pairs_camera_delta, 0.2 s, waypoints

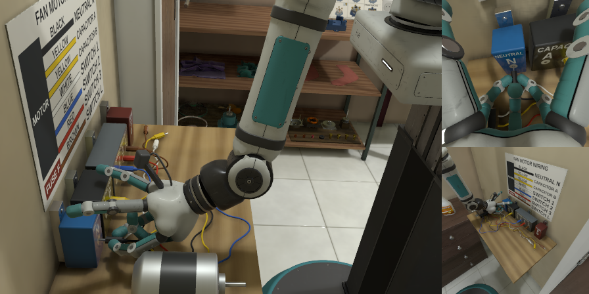R -174 149 697, -87 45 22, 42 42 80, 84, tips 0 -119 127, 112 -36 129, 7 8 145, 12 -17 93, -13 -4 145. Base. Camera 556, 7 -84 -53

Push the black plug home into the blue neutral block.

position x=-4 y=-1 z=-1 grip=-4 thumb thumb_x=+0 thumb_y=+0 thumb_z=+0 index index_x=+0 index_y=+0 index_z=+0 middle middle_x=-5 middle_y=-4 middle_z=-3 ring ring_x=+0 ring_y=+0 ring_z=+0 little little_x=+6 little_y=+2 little_z=-3 | base forward=+0 left=+0 turn_left=+0.0
